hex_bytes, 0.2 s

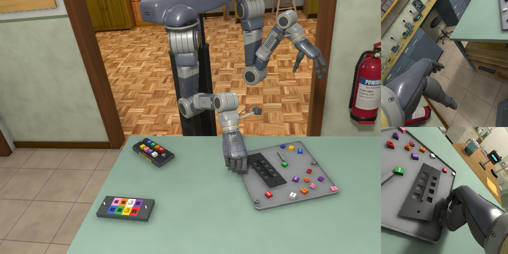R 80 770 861, 0 100 0, 11 0 -99, 3, tips 18 33 106, 18 60 108, 7 44 74, -10 40 66, -21 39 60. L 419 637 1274, 0 100 0, -73 0 69, 96, tips 15 12 123, 21 -106 124, 4 -106 125, -13 -107 122, -28 -104 102. Base. Camera 775, -7 55 83, 99 12 0

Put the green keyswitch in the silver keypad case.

800800800800800800F808017E47F67FB80C7F7800800800800800800800800800800800800800800800000800800800800800800800800800800800800800800800800800800
